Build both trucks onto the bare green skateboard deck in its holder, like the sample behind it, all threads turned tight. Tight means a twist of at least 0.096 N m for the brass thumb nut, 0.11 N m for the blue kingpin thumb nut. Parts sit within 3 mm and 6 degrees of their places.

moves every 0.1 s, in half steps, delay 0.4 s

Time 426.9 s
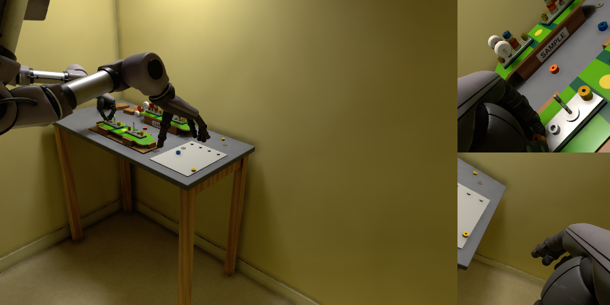C525 R472588448500600500577500564096t515488623i526605624m505606625r484606622l460602603e403548369 L371628587499600500416499446005t516463623i521443625m505444625r489460560l473462555e295560519

Lt500492497i500505498m500504498
L501498502500498500500t501500500i500501500m500501500r500500501l500500501
L501498502500476500500t500501500i500499500m500499500
L500500500500440500500
L502500499500410500500t499500500i500499500m500499500
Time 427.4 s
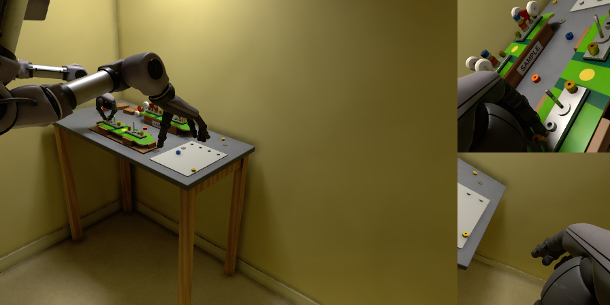C525 R472588448500600500577500564096t515488623i526605624m505606625r484606622l460602603e403548369 L371628586500600500410500456005t516463624i521443625m505444625r488459557l473461552e294559521

L502500499501398502500i500499500m500499500
L503500500501394502500t500501500i500498500m500498500
L503500500501394502500m500498499
L501500502501392502500
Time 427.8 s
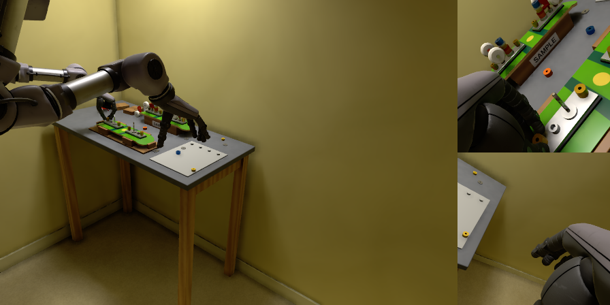C525 R472588448500600500577500564096t515488623i526605624m505606625r484606622l460602603e403548369 L372627587500600500425500434009t516466624i522441625m505442625r488459558l473461553e297561516

L501500502501394502500m500499500r500501502l500501502
L501500502501416502500m500499501r500501503l500501503
L500500500501454502500r500501504
L497500500t500501500m500499500r500500504l500500503
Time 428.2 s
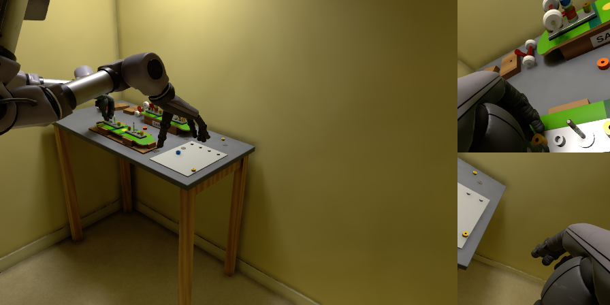C525 R473588448500600500577500564096t515488623i526605624m505606625r484606622l460602603e403548369 L372627587500600499498499400012t516467624i522439625m505440624r488459558l473461553e317567502

Lm500499500r500500503
L500500500t499501500r500500503l500501502
Lt499497500i500503500m500503500r500500503l500501502
Li500505500m500504500r500500502
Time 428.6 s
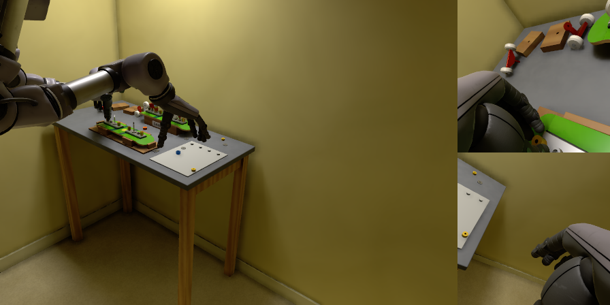C525 R473588448500600500577500564096t515488623i526605624m505606625r484606622l460602603e403548369 L372627587500600500535500406013t516467624i522438625m505439625r489460562l473462557e327568503

L500500500500502500500t500496500i500505500m500505500
Lt500501500i499505500m500505500
L500502500500524500500t501500500i500501500m500499500
L499502498500562500500t501492497i500504498m500502498r500500499l500500499
L498502497500590500500t502484495i499506497m500505497r500500497l500500497
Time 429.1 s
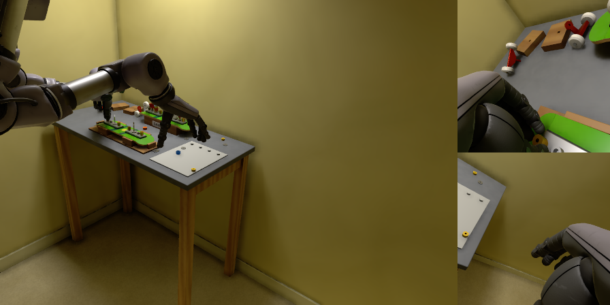C525 R473588448500600500577500564096t515488623i526605624m505606625r484606622l460602603e403548369 L372627587500600500535500406010t515466624i521441625m505441625r489460566l473463559e327568503

L499500498500602500500t501481493i499510496m500508496
L500500500500604500500m500508496r500500497l500500497
L498498501499604498500i499510496r500500497
L497498500499604498500m500508497r500500497l500500498
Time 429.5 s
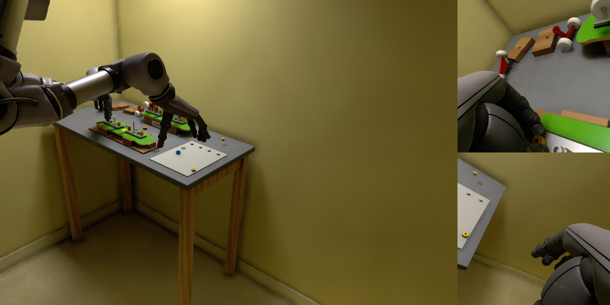C525 R473588448500600500577500564096t515488623i526605624m505606625r484606622l460602603e403548369 L372627587500600500508500400007t515465624i521443625m505443625r489460565l473463559e318567502

L497498500500604497500r500500497l500500498
L500498500500584497500
L500498500499544498500r500499497l500499498
hold
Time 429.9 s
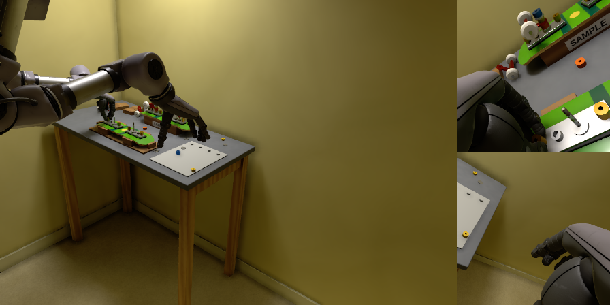C525 R473588448500600500577500564096t515488623i526605624m505606625r484606622l460602603e403548369 L372628586499600500447499415005t515463624i521443625m505443624r489460562l473463556e305564507

hold
Lr500499499l500499499
Lt501491497i500505498m500504498
Lt500499500i500501500m500501500r500500501l500500501
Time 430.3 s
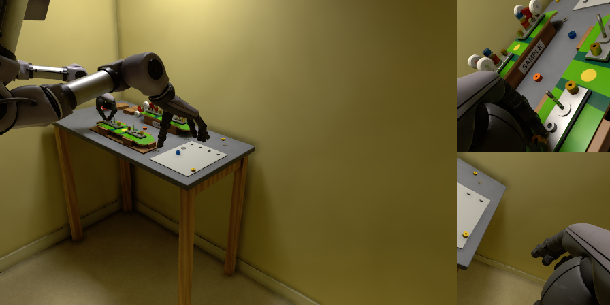C525 R472588448500600500577500564096t515488623i526605624m505606625r484606622l460602603e403548369 L371628586500600500411500455005t514463624i521444625m505443625r488460558l473462553e295560520

L501500502500478500500t500501500i500499500m500499500r500501501l500501501
L501500502500440500500
L502500499500408500500t500500499i500499500m500499500
L502500499501398502500t500500499i500499500m500498500
L500500500501394502500t500502500i500498500m500498500
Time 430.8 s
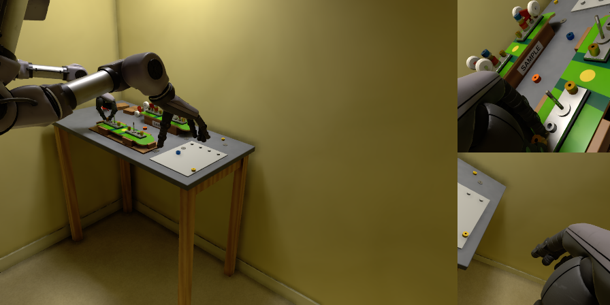C525 R473588448500600500577500564096t515488623i526605624m505606625r484606622l460602603e403548369 L372627586500600500411500455007t514465624i521443625m505443625r488458557l473461553e294559521

L501500502501394502500i500498499m500498499
L501500502501396502500t500501500
L501500502501394502500t500499500m500499500
L501498502501416502500t501500501i500499501r500501503l500500503
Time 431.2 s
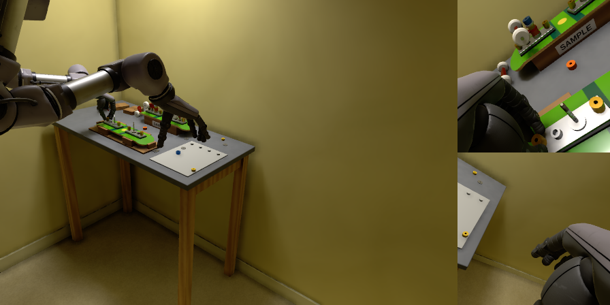C525 R473588448500600500577500564096t515488623i526605624m505606625r484606622l460602603e403548369 L372627587500600499462499408011t514466623i522440625m505440625r488459558l473462553e308565505

L500498500501456502500r500501506l500500504
Lt501501500r500501506l500500505
Lt500501500m500499500r500500505
Ll500500502
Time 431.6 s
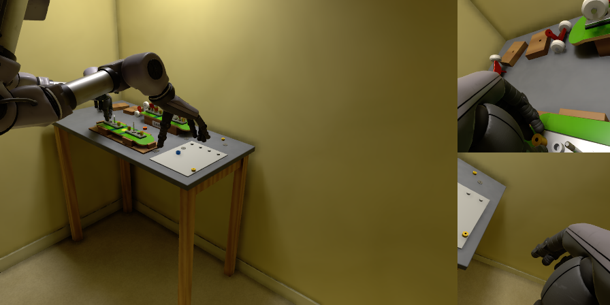C525 R473588448500600500577500564096t515488623i526605624m505606625r484606622l460602603e403548369 L372627587501600499529499404013t514467624i522439625m505439625r488459558l473462554e325568502

Lt500496501i500504500m500503501l500500501
Lt500495500i499506500r500500501
L500502500500502500500t500494500i499506500m500505500
Lt500498499i500501499m500506499
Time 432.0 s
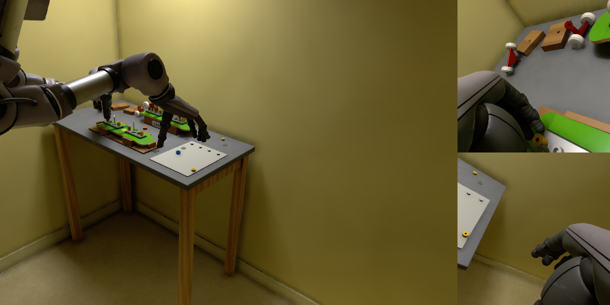C525 R473588448500600500577500564096t515488623i526605624m505606625r484606622l460602603e403548369 L372627587500600500535500406015t515468624i522438626m505438625r489460565l473462558e326568502

L500502500500524500500t500498499i500503499m500501499
L499502498500562500500t501490497i499507498m500503498r500500499
L499502498500590500500t502484495i499510497m500506497r500500497l500500497
L499500498500600500500t502482494i499510497m500507497
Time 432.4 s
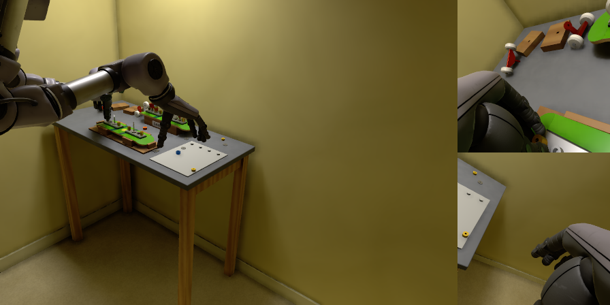C525 R473588448500600500577500564096t515488623i526605624m505606625r484606622l460602603e403548369 L372627587500600500534500406008t515465625i521442626m505442626r489460566l473462559e326568502

L499500498500602500500t502481493i499511496m500508497r500500497
L497500500500604500500t502480492i499512495m500508496r500500497l500500498
L497500500499606498500r500500497l500500498
L497500500499604498500r500500497l500500498
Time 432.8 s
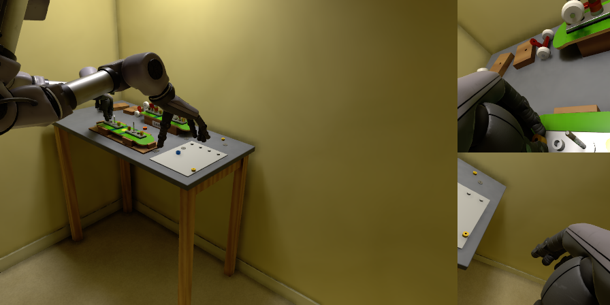C525 R473588448500600500577500564096t515488623i526605624m505606625r484606622l460602603e403548369 L372628587499600500482499402005t515464624i521443626m505443625r489460564l473462557e314566503

L498498501500582497500r500499497l500499498
L500498500500542497500
Lt504480493r500499498l500499498
hold
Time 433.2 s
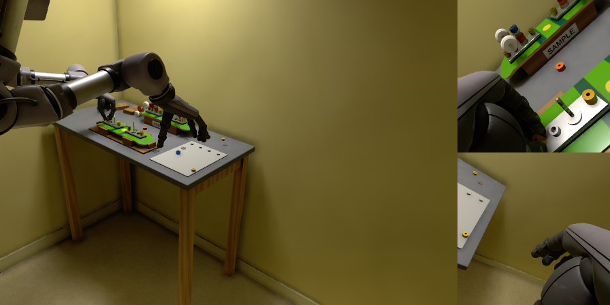C525 R473588448500600500577500564096t515488623i526605624m505606625r484606622l460602603e403548369 L372628586499600500426499432005t514463624i521444625m505443625r489460560l473462555e301563511

Lt503486495i499508497m500506497r500499498l500499498
Lm500506498r500499499
Lr500499499l500499499
Lr500499500
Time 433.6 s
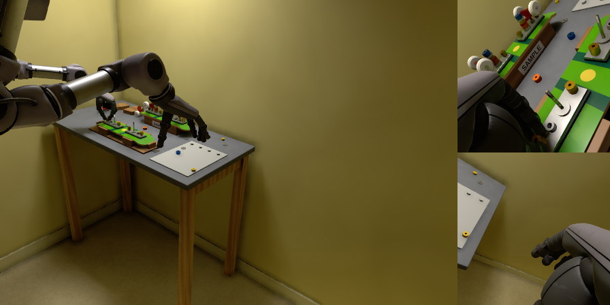C525 R472588448500600500577500564096t515488623i526605624m505606625r484606622l460602603e403548369 L371628586500600501411500455005t514463624i521443625m505443625r488459557l473461552e294559520

Lt502489497i499506498m500504498
Lt501496499i500502499m500501499
L500500500500492500500t500501500i500499500m500499500r500501500
L501500502498460501500
L501500502498424501500i500499500m500499500
L503500500500402500500t500501500m500499500
L501500502501398502500t500502500i500497500m500497500
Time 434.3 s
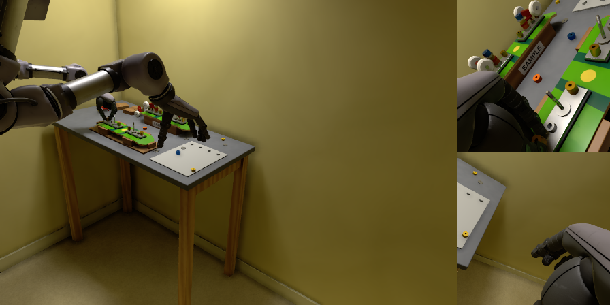C525 R472588448500600500577500564096t515488623i526605624m505606625r484606622l460602603e403548369 L371627586500600500412500453008t514465625i521442626m505442625r488457556l472460551e294560520

L501500502501396502500t500504500i500497500m500497500
L501500502501396502500
L501500502501396502500t501501500r500501503l500501503
L501500502501402502500r500501505l500501504
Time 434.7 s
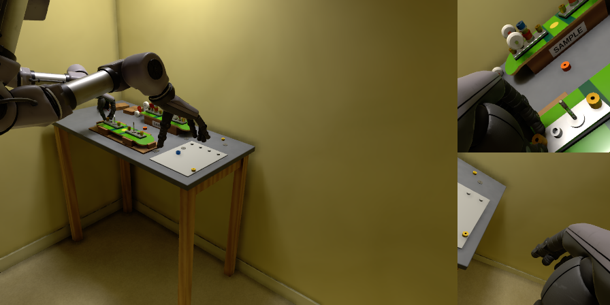C525 R472588448500600500577500564096t515488623i526605624m505606625r484606622l460602603e403548369 L372627587500600499446499416011t514466625i522441626m505441625r488458556l472460551e302563510

L501498502501436502500r500501505l500501504
L500500500501472502500r500501506l500501505
hold
Lr500500503l500501503
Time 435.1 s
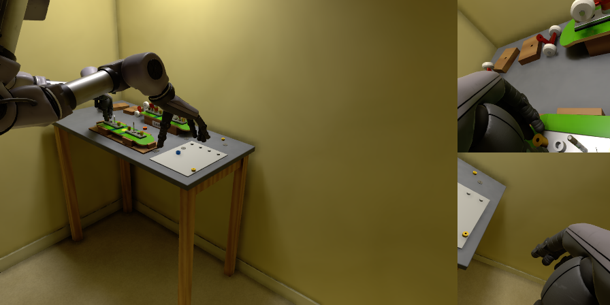C525 R473588448500600500577500564096t515488623i526605624m505606625r484606622l460602603e403548369 L372627587501600499515499401016t514469625i522438626m505438625r488459558l472460552e319567502

Lr500500502l500501502
hold
Lt500496500i500505500m500504500
Lt500494500i499507500m500505500
